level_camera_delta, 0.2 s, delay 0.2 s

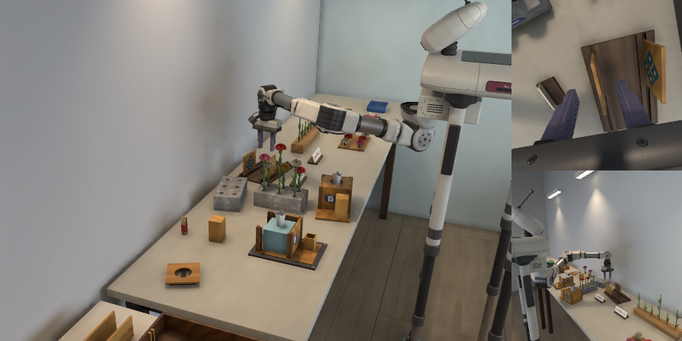R 55 782 2020, -1 100 0, -85 0 53, 45. Base. Camera 1742, 1 40 92, 100 -2 0

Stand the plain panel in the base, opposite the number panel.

R501509500500500500500 B500500500
